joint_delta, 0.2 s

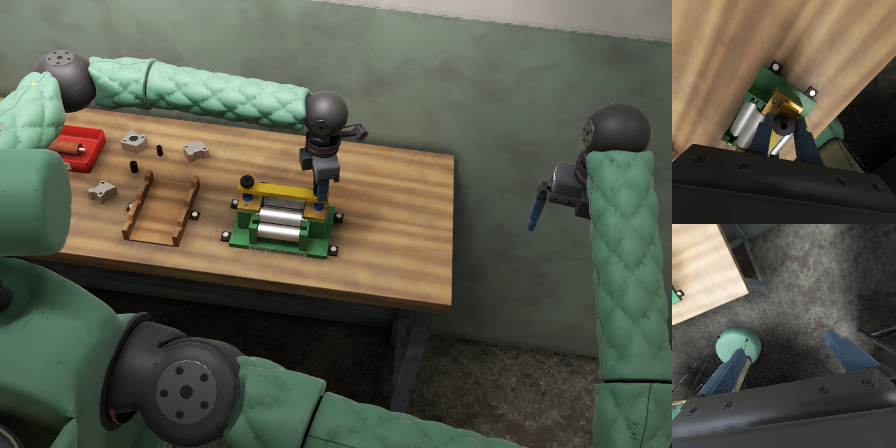R joints -60 85 87 109 96 -116 15, 510 -715 385, 0 0 -100, 0 -100 0, 110. L joints 88 4 -90 90 88 -90 24, 697 -254 145, 0 0 -100, -88 -47 0, 29. Torso joints 696. Base. Camera -305 -482 1228, 64 12 -76, 25 -97 6

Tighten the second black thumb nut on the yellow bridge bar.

R499499499501499501500500 L502500496500501506233489 T501 B500500500
